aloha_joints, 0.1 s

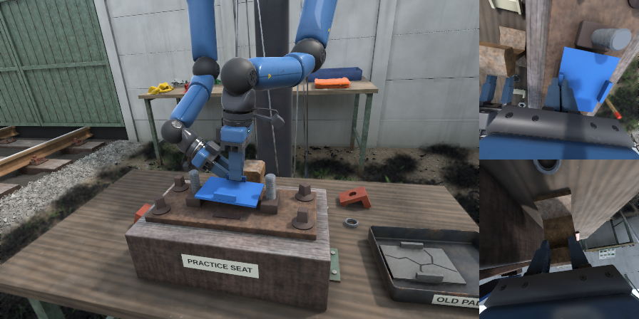R joints 2 -4 73 53 -80 -109, 375 -53 113, -1 79 -62, -100 -1 0, 37. L joints -23 19 75 3 -90 -66, 528 11 199, 5 -8 -100, 100 2 5, 7. Torso joints 820. Base. Camera 1072 192 486, -87 -27 -40, -27 96 -7
[-0.402, 0.337, 1.312, 0.059, -1.569, -1.151, 0.08, 0.042, -0.063, 1.268, 0.927, -1.391, -1.895, 0.39, 0.820, 0.000, 0.000, 0.000]

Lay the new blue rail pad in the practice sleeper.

[-0.402, 0.334, 1.313, 0.057, -1.563, -1.146, 0.00, 0.042, -0.063, 1.268, 0.927, -1.391, -1.895, 0.39, 0.820, 0.000, 0.000, 0.000]
